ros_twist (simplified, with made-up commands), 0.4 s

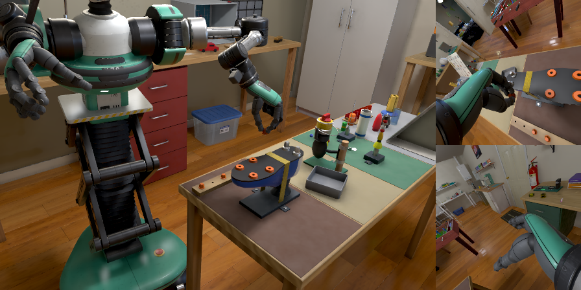R 527 -187 409, 63 56 -54, 69 -72 6, 96, tips 15 -12 123, 21 106 124, 4 106 125, -13 107 122, -28 104 102. L 457 333 214, 1 3 -100, -64 -77 -3, 6, tips 15 -35 124, 23 -55 125, 6 -57 126, -10 -43 56, -22 -42 51. Base. Camera 1135 -254 614, -75 47 -46, 51 86 5

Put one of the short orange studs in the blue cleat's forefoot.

right_twist: {linear: {x: 0.000, y: 0.000, z: 0.000}, angular: {x: 0.00, y: 0.00, z: 0.00}}
right_gripper: {position: 0.096}
right_thumb: {thumb_x: 0.000, thumb_y: 0.000, thumb_z: 0.000}
right_index: {index_x: 0.000, index_y: 0.000, index_z: 0.000}
right_middle: {middle_x: 0.000, middle_y: 0.000, middle_z: 0.000}
right_ring: {ring_x: 0.000, ring_y: 0.000, ring_z: 0.000}
right_little: {little_x: 0.000, little_y: 0.000, little_z: 0.000}
left_twist: {linear: {x: 0.170, y: -0.089, z: -0.005}, angular: {x: 0.05, y: 0.00, z: 1.31}}
left_gripper: {position: 0.000}
left_thumb: {thumb_x: 0.000, thumb_y: 0.000, thumb_z: 0.000}
left_index: {index_x: 0.000, index_y: 0.000, index_z: 0.000}
left_middle: {middle_x: 0.000, middle_y: 0.000, middle_z: 0.000}
left_ring: {ring_x: 0.000, ring_y: 0.000, ring_z: 0.000}
left_little: {little_x: 0.000, little_y: 0.000, little_z: 0.000}
cmd_vel: {linear: {x: 0.000, y: 0.000}, angular: {z: 0.000}}
